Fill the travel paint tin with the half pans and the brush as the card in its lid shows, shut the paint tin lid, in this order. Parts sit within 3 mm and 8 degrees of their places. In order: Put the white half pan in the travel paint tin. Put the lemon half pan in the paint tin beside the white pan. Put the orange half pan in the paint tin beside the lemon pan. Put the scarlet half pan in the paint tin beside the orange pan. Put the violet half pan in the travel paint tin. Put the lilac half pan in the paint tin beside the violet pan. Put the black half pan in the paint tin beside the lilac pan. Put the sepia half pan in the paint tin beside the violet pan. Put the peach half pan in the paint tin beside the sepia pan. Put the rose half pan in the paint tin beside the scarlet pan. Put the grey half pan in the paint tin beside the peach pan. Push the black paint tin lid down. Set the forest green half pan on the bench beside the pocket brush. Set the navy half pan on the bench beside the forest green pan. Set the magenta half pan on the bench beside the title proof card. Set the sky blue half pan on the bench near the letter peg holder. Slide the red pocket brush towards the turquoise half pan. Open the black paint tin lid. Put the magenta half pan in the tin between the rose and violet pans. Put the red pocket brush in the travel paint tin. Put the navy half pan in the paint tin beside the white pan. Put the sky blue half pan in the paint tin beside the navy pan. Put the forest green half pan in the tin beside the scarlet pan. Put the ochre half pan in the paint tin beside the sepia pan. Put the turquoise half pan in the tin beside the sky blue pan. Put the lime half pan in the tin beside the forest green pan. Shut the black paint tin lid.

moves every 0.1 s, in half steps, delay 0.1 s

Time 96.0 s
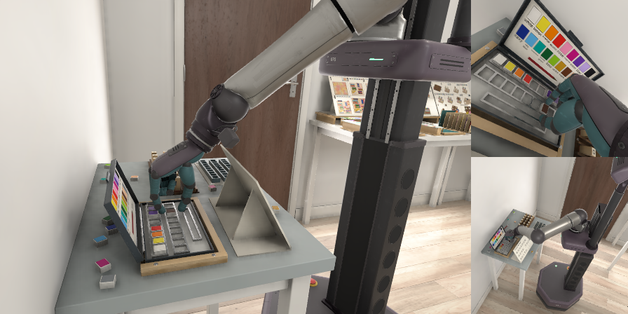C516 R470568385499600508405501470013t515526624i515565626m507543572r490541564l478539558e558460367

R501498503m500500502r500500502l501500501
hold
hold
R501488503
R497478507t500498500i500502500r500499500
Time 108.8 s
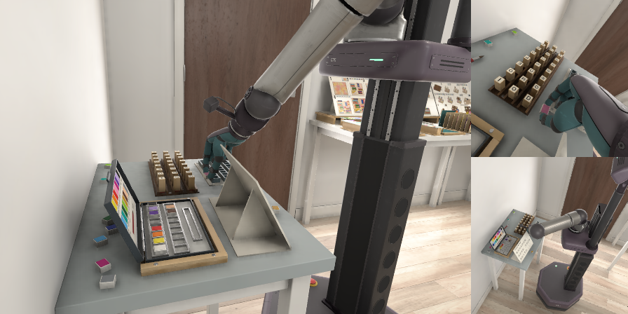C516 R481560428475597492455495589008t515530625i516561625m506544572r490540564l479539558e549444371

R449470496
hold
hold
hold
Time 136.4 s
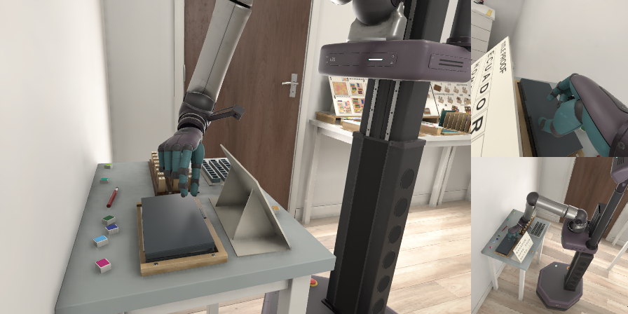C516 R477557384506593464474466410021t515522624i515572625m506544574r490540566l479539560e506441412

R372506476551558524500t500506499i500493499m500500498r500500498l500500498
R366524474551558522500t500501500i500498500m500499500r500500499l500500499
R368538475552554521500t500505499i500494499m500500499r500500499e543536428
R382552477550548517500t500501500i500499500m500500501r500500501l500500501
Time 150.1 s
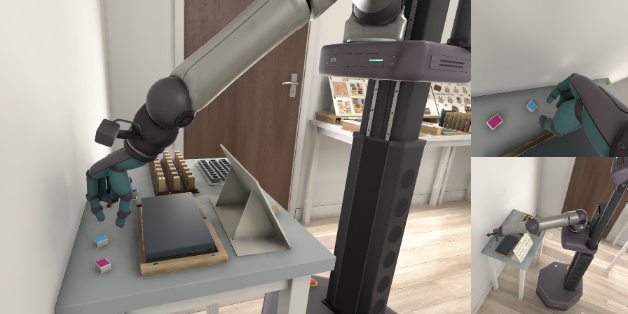C516 R448566362497600494411500546016t515525624i515568625m507544574r491541566l478539559e543462373

R530512401496546503500
R521510437499532502500
R514504467
R507500490
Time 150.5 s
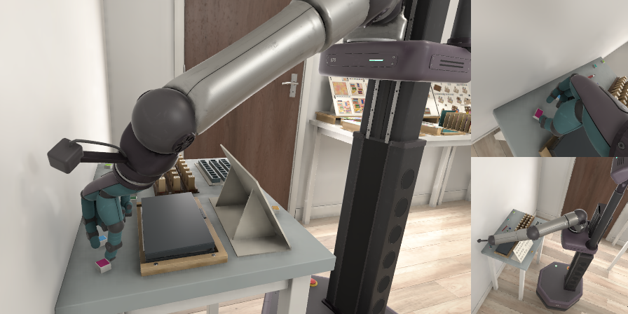C516 R452568347494600494425500566016t515525624i515568625m507544574r491541566l478539559e542473376

hold
hold
hold
hold
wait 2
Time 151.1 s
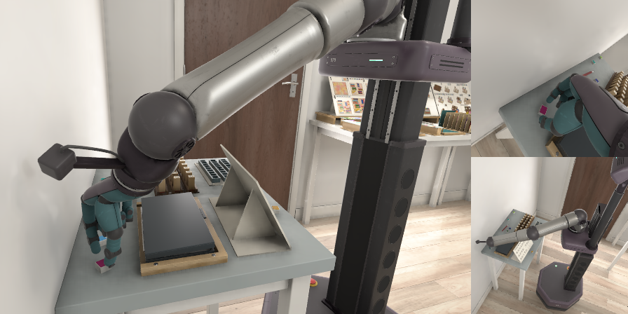C516 R452568346494600494426500567016t515525624i515568625m507544574r491541566l478539559e542473376

R500498504
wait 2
R500506504
R500514504
R502522505
R500520504
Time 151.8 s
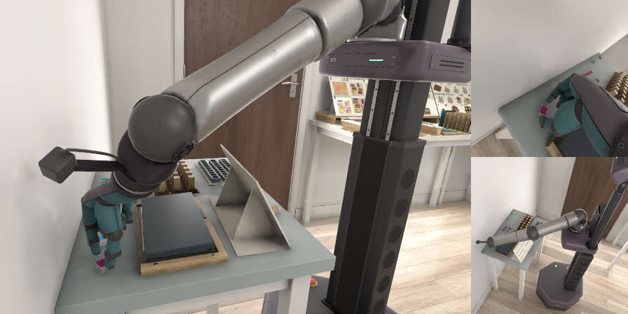C516 R452570346494600494426500567016t515525624i515568625m507544574r491541566l478539559e541475377

R501514503
hold
hold
Rt500504500i500496500
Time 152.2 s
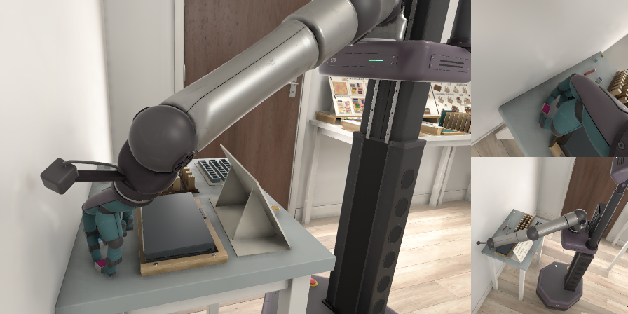C516 R452572346494600494426500567016t515525624i515568625m507544574r491541566l478539559e540477378

hold
Ri500495500
Rt500503500i500495500
Rt500503500i500495500
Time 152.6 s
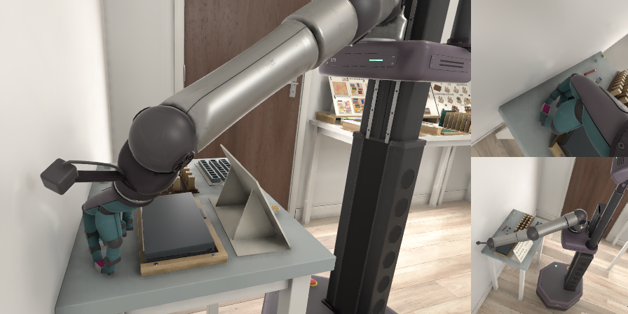C516 R452572346494600494426500567010t515529624i515564625m507544574r491541566l478539559e540477378

Rt500503500i500495500
Rt500501500i500498499
Rm500500499r500500499l501500499
Rm500500498r500500498
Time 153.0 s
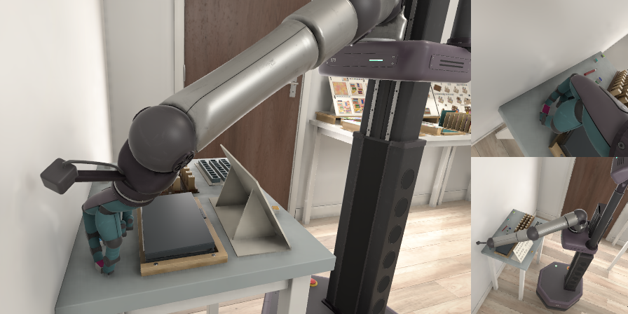C516 R452572346494600494426500567008t515529624i515561625m507544574r491541566l478539559e540477378

hold
Ri500499500m500500498l500500499
hold
hold
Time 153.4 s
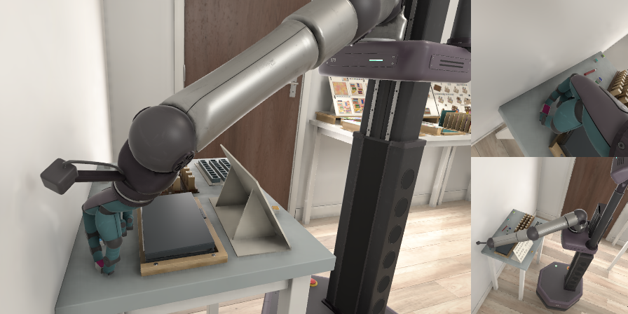C516 R452572346494600494426500567008t515529624i515561625m507544572r491541564l479539558e540477378

R501488503t500502500i500498500
R501474507r499500499
R506458525498494499500t500503499
R512446548498484499500i500497499
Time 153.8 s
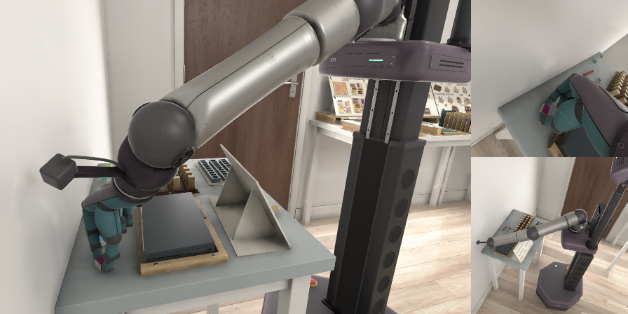C516 R452569347494600494425500567008t515530625i515561626m507544572r490541563l479539558e542473376

R521438577500476500500
R527432597500468500500
R532432613500464500500
R534434623500460500500
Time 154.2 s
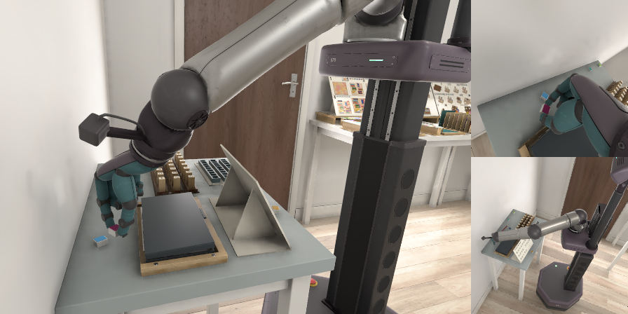C516 R454561357495600493418500557008t515530624i515561625m507544572r490541563l479539558e549460371

R535442630502458501500
R537452631502456501500
R538464633500456500500
R541474633500456500500
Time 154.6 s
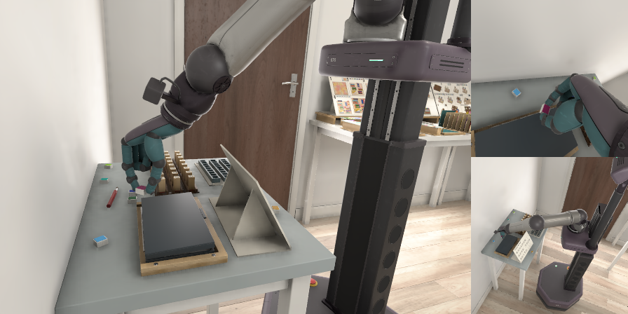C516 R460551380497600492406500534008t515530624i515561625m507544572r490541563l479539558e547434374

R542482631500456500500
R543490627500454500500
R546502622498454499500e411458584
R550512619498456499500e417482576
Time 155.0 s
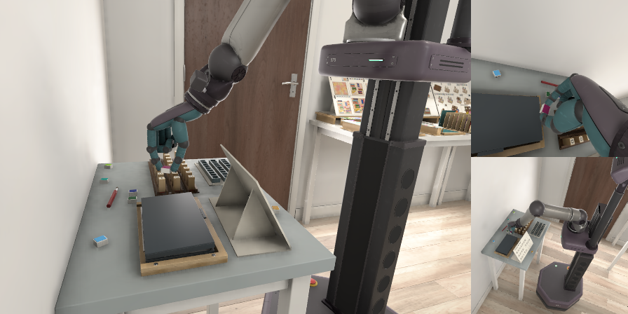C516 R467550400499600492400500510008t515530624i515561625m507544572r490541563l479539558e534422386

R558528610498456499500e424512561
R566544603498458499500e429540546
R577558585500460500500
R584564571500462500500
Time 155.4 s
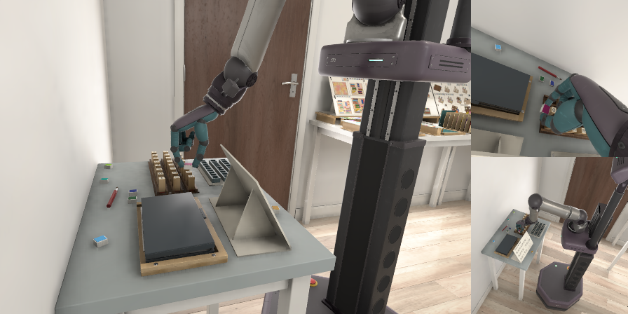C516 R477555416501600492401500486008t515530624i515561625m507544572r490541563l479539558e523426394

R587566555500466500500
R585566541500470500500
R563560526
R536554513
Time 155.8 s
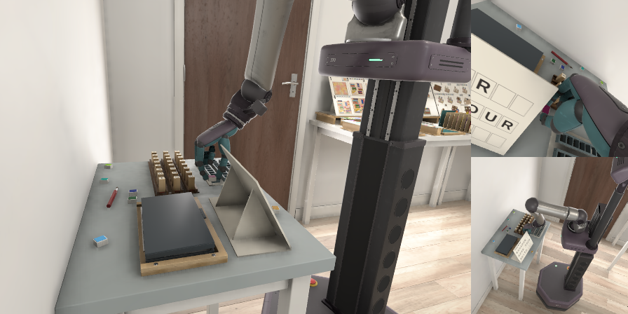C516 R488565423502600493404500471008t515530624i515561625m507544572r490541563l479539558e519436395

R514542507
R505530504500498500500i500498500e497536496
R501516503t500501500i500499500
Rt500499500i500501500
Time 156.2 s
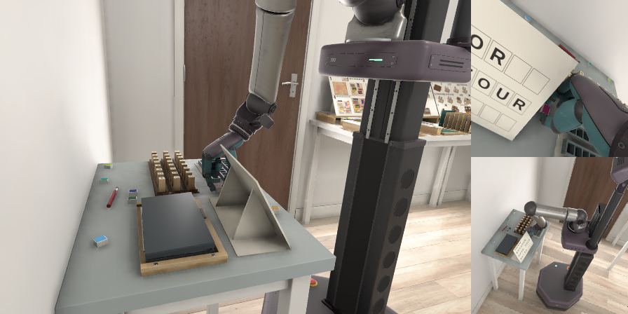C516 R491572424503600493405500468008t515530624i515561626m507544571r490541563l479539558e517446394

Rt500497500i500503499
Rt500495500i500504500
hold
Rt500499500i499504500m500500501r500500501l500500501
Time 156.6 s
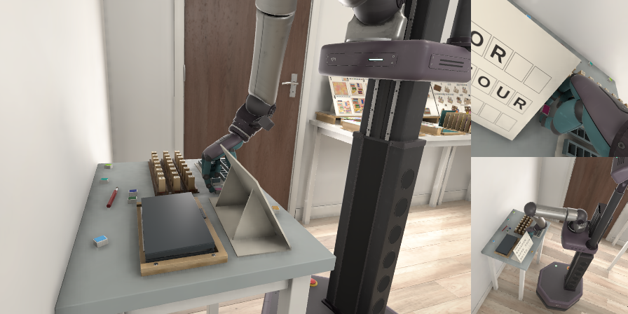C516 R491572424503600493405500468014t515525624i515565626m507544571r490541563l479539558e517447394

Rm500500502r500500502
Rl500500502
Rr500500502
Ri500501500m499500501
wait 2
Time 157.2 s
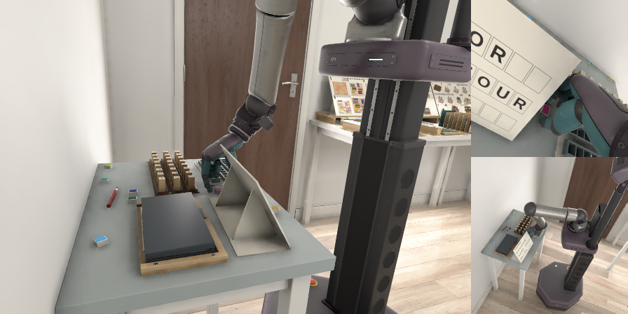C516 R491572424503600493405500468015t515526624i515568625m506544574r490541566l478539560e517447394

hold
R502500501
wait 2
R502490501
R498476499t500499500
R481458493504496502500
R459444483507490503500
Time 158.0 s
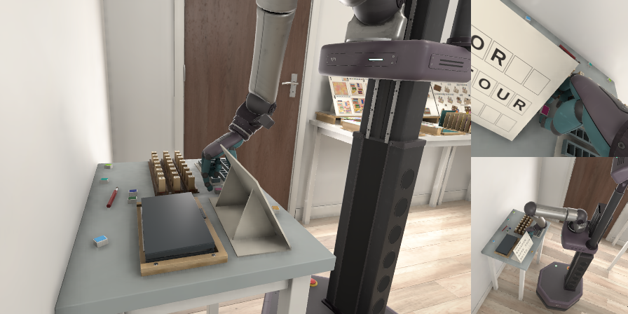C516 R490569424502600493405500467015t515526624i515568625m506544574r490541566l478539560e518444394

R438436468513484506500
R422434454516482508500e536430484
R416436440520480509500e548436474
R415442426519478511500e549448472
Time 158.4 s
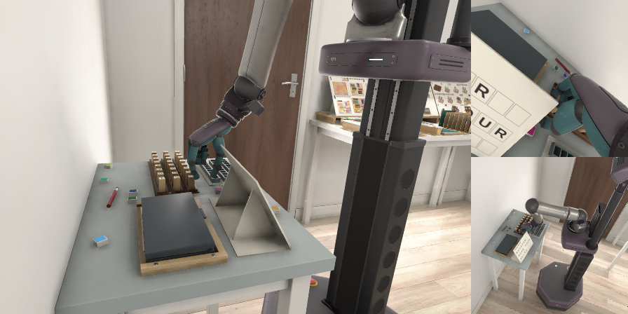C516 R479560418499600501409500459016t515525624i515568625m506544574r490541566l478539560e523433392

R420450413521478512500e554460466
R425460402520478514500
R432474392522478515500
R437488386521478517500
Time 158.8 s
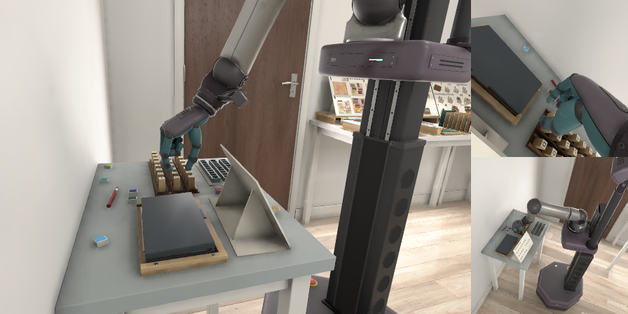C516 R467553403492599511415499448016t515525624i515568625m506544574r490541566l478539560e531428386

R441506383521478517500
R441522383520478518500
R442538384520478518500
R446548386518478518500
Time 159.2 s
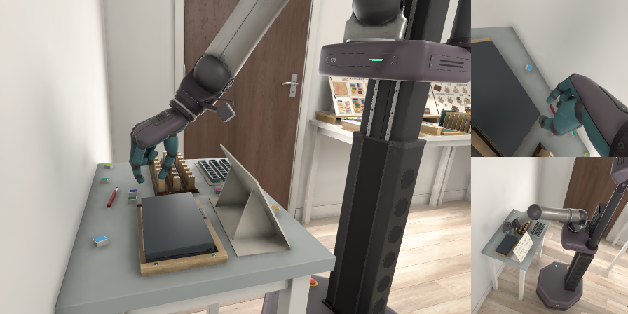C516 R458554388482596520421498439016t515525624i515568625m506544574r490541566l478539560e535432381

R449554389516480519500
R452558395516480519500
R459556405514482518500
R465550419511486514500
